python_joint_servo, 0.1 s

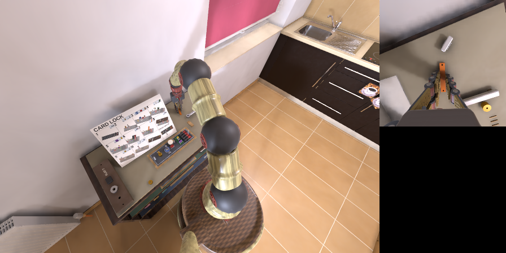R joints 10 39 27 70 0 43 -4, 703 -118 32, 0 0 -100, -11 -99 0, 13. Torso joints 257. Base. Camera 41 156 905, 47 -26 -84, -49 -87 0
arm.servo_j([0.174, 0.679, 0.477, 1.223, -0.005, 0.758, -0.062])
arm.gripper.move(0.013)
torso.move(0.257)
base.move(0.000, 0.000, 0.000)

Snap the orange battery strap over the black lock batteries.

arm.servo_j([0.174, 0.643, 0.479, 1.250, -0.005, 0.765, -0.070])
arm.gripper.move(0.007)
